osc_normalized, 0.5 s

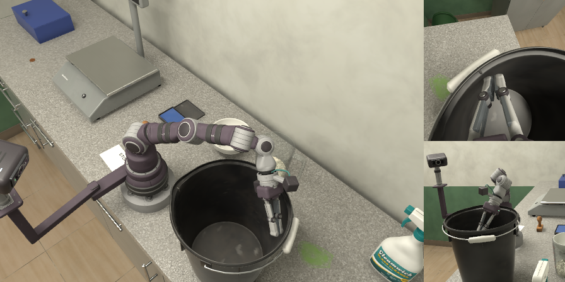R 423 76 1160, 59 -29 -75, -9 -95 30, 2. Camera 606 -292 1891, -48 45 -75, 67 74 1

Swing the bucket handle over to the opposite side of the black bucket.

[0.023, 0.023, -0.003, -0.028, -0.005, 0.022, 0.87]
